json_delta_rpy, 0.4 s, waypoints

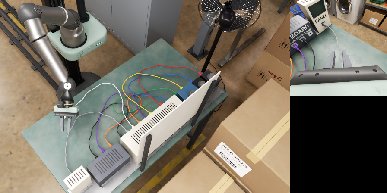R 558 -409 1007, 54 -55 -64, -72 -70 -1, 20. Camera 1180 -584 2336, -33 39 -86, 68 73 7

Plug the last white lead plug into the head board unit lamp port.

{"arm": {"position": {"x": -103.4, "y": 62.7, "z": -21.7}, "rotation": {"roll": 2.2, "pitch": 2.9, "yaw": -28.1}}}
